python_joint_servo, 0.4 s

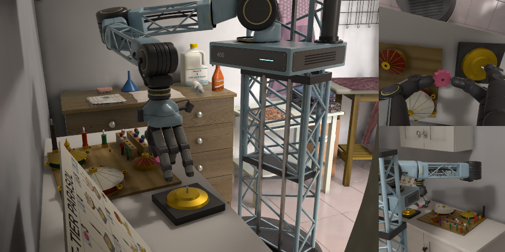R joints 48 94 77 128 -101 83 1, 537 100 889, 0 0 -100, 17 99 0, 37, tips 0 -30 158, 30 104 172, 0 29 160, -30 105 171. Torso joints 639. Base. Camera 1055 896 1283, -58 -75 -30, -79 62 -2
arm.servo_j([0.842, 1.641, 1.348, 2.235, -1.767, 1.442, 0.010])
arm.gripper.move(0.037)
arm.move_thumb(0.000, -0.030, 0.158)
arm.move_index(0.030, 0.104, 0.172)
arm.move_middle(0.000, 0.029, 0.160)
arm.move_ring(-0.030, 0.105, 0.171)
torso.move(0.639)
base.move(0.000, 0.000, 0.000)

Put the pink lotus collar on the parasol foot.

arm.servo_j([0.631, 1.669, 1.367, 2.158, -1.767, 1.459, 0.025])
arm.gripper.move(0.022)
arm.move_thumb(0.000, -0.029, 0.157)
arm.move_middle(0.000, 0.026, 0.159)
